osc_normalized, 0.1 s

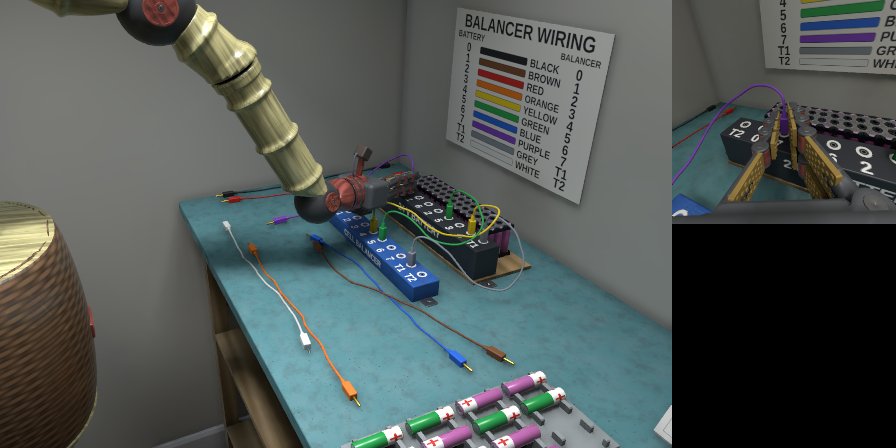R 862 82 102, 92 37 -16, 37 -93 1, 10. Base. Camera 239 -877 576, 38 80 -45, 90 -43 0

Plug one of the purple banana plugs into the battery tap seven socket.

[-0.003, 0.000, -0.016, 0.000, 0.000, 0.000, 1.00, 0.000, 0.000, 0.000]
